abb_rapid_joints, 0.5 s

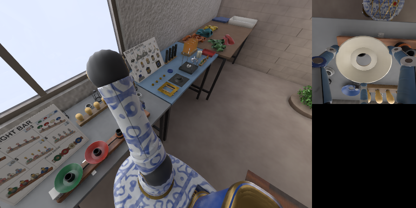R joints 8 27 -27 116 18 40 -109, 413 -211 953, 1 -1 -100, 46 89 -1, 121, tips 0 -71 147, 57 32 147, -59 34 146. Torso joints 580. Base. Camera -12 90 1601, 40 -51 -76, -78 -62 0
MoveAbsJ [8.0,27.0,-27.3,116.0,18.5,40.1,-109.2], vmax, fine, tool0;
g_MoveTo 120.5;
Set_thumb [0.0,-71.4,147.0];
Set_index [57.3,32.3,146.7];
Set_middle [-58.7,33.6,146.3];
Set_torso [579.9];
Set_base [0.0,0.0,0.0];

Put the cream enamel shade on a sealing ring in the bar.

MoveAbsJ [-11.3,20.2,-28.0,127.1,16.6,35.4,-90.4], vmax, fine, tool0;
g_MoveTo 105.7;
Set_thumb [0.0,-65.4,148.0];
Set_index [49.2,28.4,147.7];
Set_middle [-50.7,27.6,147.3];
Set_base [0.0,0.1,0.0];
